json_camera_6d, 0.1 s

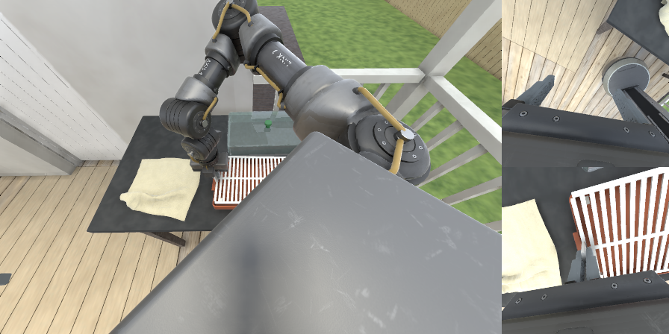R -129 28 614, -1 45 89, 100 1 0, 5. L -575 246 336, 0 53 85, 96 -23 15, 110. Base. Camera 616, 0 -54 -84
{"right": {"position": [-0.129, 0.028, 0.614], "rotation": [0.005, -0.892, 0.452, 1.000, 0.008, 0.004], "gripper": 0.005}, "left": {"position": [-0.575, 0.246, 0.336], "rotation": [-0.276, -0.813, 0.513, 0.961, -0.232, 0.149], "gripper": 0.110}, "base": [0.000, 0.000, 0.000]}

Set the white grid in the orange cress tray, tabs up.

{"right": {"position": [-0.128, 0.038, 0.622], "rotation": [0.001, -0.896, 0.445, 1.000, 0.001, -0.001], "gripper": 0.000}, "left": {"position": [-0.574, 0.246, 0.336], "rotation": [-0.276, -0.813, 0.513, 0.961, -0.232, 0.149], "gripper": 0.110}, "base": [0.000, 0.000, 0.000]}
